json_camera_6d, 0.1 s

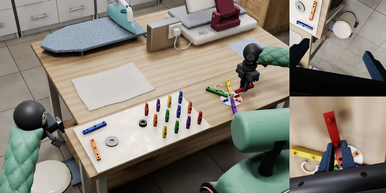R 491 -43 1873, -3 76 65, 51 57 -65, 15. L -322 143 1235, -2 43 90, -78 56 -29, 110. Base. Camera 1214, 3 -76 -65
{"right": {"position": [0.491, -0.043, 1.873], "rotation": [0.861, -0.309, 0.403, 0.507, 0.570, -0.647], "gripper": 0.015}, "left": {"position": [-0.322, 0.143, 1.235], "rotation": [0.630, 0.706, -0.323, -0.776, 0.561, -0.288], "gripper": 0.110}, "base": [0.000, 0.000, 0.000]}

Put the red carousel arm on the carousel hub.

{"right": {"position": [0.491, -0.039, 1.876], "rotation": [0.870, -0.301, 0.390, 0.492, 0.576, -0.653], "gripper": 0.000}, "left": {"position": [-0.323, 0.144, 1.234], "rotation": [0.630, 0.706, -0.323, -0.776, 0.561, -0.287], "gripper": 0.110}, "base": [0.000, 0.000, 0.000]}
